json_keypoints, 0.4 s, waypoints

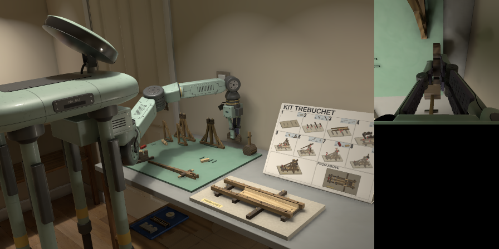R 836 -35 904, 0 1 -100, 100 -3 0, 11. Base. Camera -460 -1110 1454, 65 71 -28, 71 -69 -8
{"arm": {"points": [835.5, -35.3, 1023.5, 820.0, -34.0, 903.5, 851.2, -35.1, 903.6]}, "base": [0.0, 0.0, 0.000]}

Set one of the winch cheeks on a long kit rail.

{"arm": {"points": [781.0, -81.7, 1036.8, 771.9, -76.5, 916.8, 789.3, -86.8, 916.8]}}
